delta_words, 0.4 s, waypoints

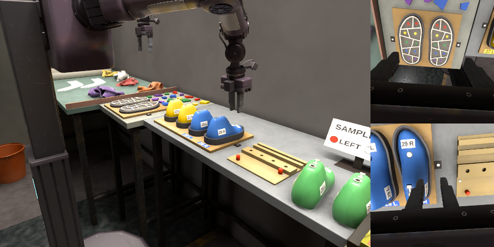R 190 279 904, 9 99 6, 59 0 -80, 27. L -220 102 1426, 0 100 0, 59 0 -81, 110. Base. Camera 430, 0 35 94, 100 0 0

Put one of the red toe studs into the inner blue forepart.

R right 62 down 33 near 129 tipnear 2 tipleft 3 L right 1 tipaway 0 B500500500
